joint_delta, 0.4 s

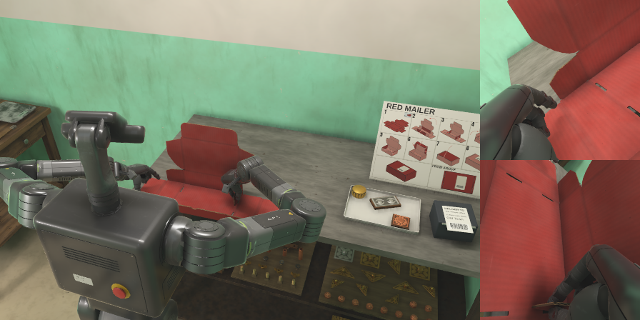R joints 69 37 -80 89 73 -48 -16, 539 -93 874, 15 -6 -99, 45 89 1, 0, tips 11 30 122, 19 39 121, 7 45 63, -10 43 56, -22 42 50. L joints 63 65 -84 114 34 -38 65, 482 223 878, 14 -21 -97, -97 17 -18, 72, tips 15 13 123, 16 -105 124, 6 -44 74, -9 -41 66, -22 -39 59. Torso joints 316. Base. Camera -594 -537 1944, 75 28 -60, 33 -94 -3

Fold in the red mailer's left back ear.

R491498497493504505493500t507531487i506474481m500500500r500500500l500500500 L618415465327839464223499t500500500i500500500m500500500r500500500l501500499 B500500500
